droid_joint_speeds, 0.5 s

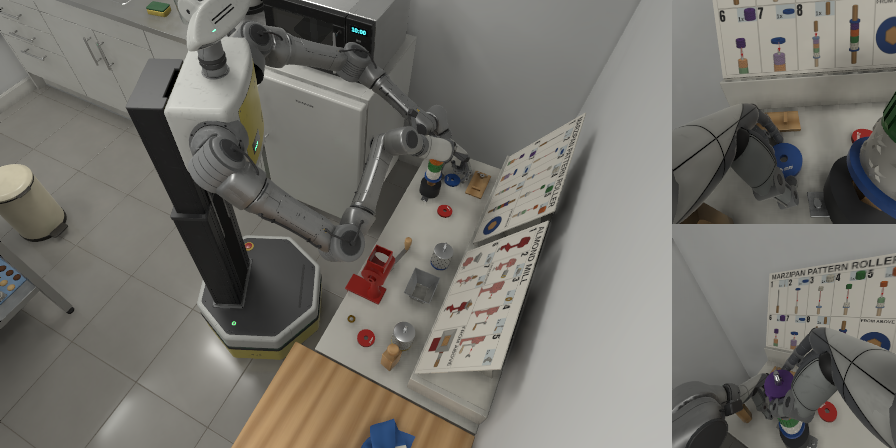R joints 46 16 -53 100 9 -69 106, 685 113 1025, 19 67 -72, 96 -27 0, 28, tips 13 17 134, 16 73 135, 7 48 68, -11 47 60. L joints 52 39 -70 67 81 -23 30, 767 168 811, -9 -49 -87, -98 18 1, 36, tips 13 -15 127, 16 -87 129, 7 -47 80, -11 -43 71. Torso joints 799. Base. Camera 406 -941 2064, -4 58 -81, 100 5 -1

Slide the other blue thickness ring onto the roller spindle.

[0.00, 0.00, 0.00, 0.00, 0.00, -0.01, 0.00, 0.73, -0.004, -0.065, 0.014, -0.011, 0.058, 0.020, 0.000, 0.000, 0.000, 0.000, 0.000, 0.000, -0.20, -0.12, 0.49, -0.02, -0.26, -0.29, -0.14, 0.71, 0.001, -0.008, -0.007, 0.001, 0.008, -0.006, 0.000, 0.000, 0.000, 0.000, 0.000, 0.000, -0.003, 0.000, 0.000, 0.000]
